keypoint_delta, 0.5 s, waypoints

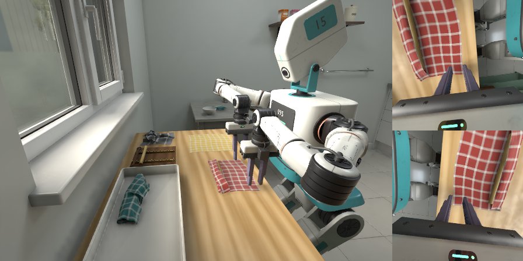R 198 457 882, 1 100 -8, -100 0 -10, 31. L 216 457 680, -2 100 8, 100 1 10, 31. Base. Camera 485, -1 34 94, 100 1 0

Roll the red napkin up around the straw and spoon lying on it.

R494513499 L495513500 B500500500
